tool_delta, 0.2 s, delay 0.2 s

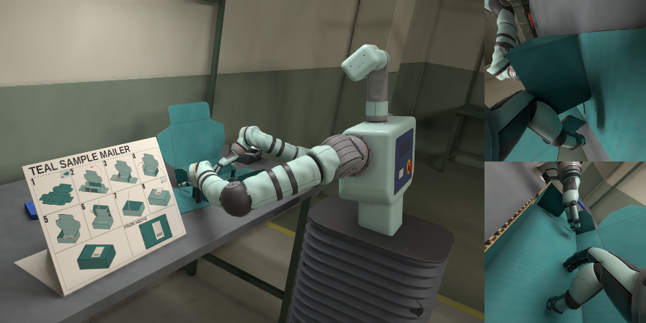R 15 647 1658, -1 100 0, -89 -1 -46, 59, tips 10 4 104, 17 77 105, 3 75 105. L -112 624 1525, -67 53 51, -61 0 -79, 55, tips 13 -5 104, 18 -73 106, 3 -73 105. Base. Camera 1441, 4 32 95, 99 -14 0

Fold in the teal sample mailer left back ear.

R500497516501501500499t503500501i500498501m501499501 L502500502500498500495t500499500i500504500m500505500 B500500500
